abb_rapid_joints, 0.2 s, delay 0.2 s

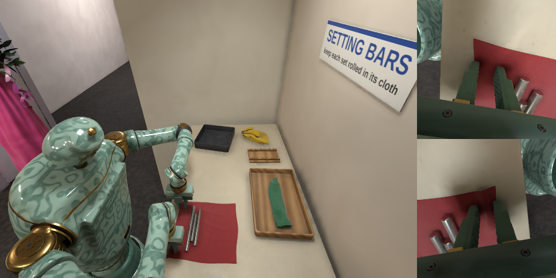R joints 99 32 -93 127 118 -107 42, 381 -92 13, 0 0 -100, -100 4 0, 20. L joints 96 33 -90 126 -132 110 145, 392 100 13, -1 0 -100, 100 -3 -1, 22. Torso joints 228. Base. Camera 582 -481 786, -8 82 -57, 100 5 -5
T_ROB_R: MoveAbsJ [98.6,31.9,-92.5,127.2,118.2,-107.1,41.8], vmax, fine, tool0;
T_ROB_R: g_MoveTo 20.2;
T_ROB_L: MoveAbsJ [96.0,33.4,-89.5,125.5,-132.0,110.3,144.7], vmax, fine, tool0;
T_ROB_L: g_MoveTo 21.8;
Set_torso [227.6];
Set_base [0.0,0.0,0.0];

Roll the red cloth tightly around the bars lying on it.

T_ROB_R: MoveAbsJ [98.3,32.0,-92.5,126.5,118.0,-107.0,41.0], vmax, fine, tool0;
T_ROB_R: g_MoveTo 12.4;
T_ROB_L: MoveAbsJ [95.9,33.4,-89.7,124.9,-132.1,110.0,144.2], vmax, fine, tool0;
T_ROB_L: g_MoveTo 12.9;
